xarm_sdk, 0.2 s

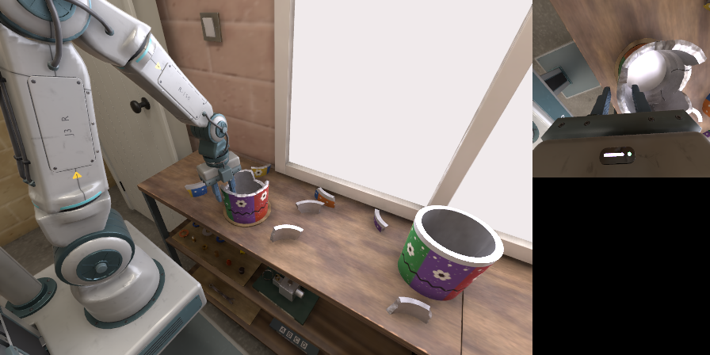R 391 8 109, 6 -2 -100, 96 -26 6, 38. Camera 35 -432 579, 63 50 -60, 61 -80 -2
arm.set_servo_cartesian([390.8, 7.5, 108.9, 176.7, 0.2, 74.8])
arm.set_gripper_position(294)

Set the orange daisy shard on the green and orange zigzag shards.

arm.set_servo_cartesian([391.4, 12.2, 135.2, 176.6, 0.2, 73.8])
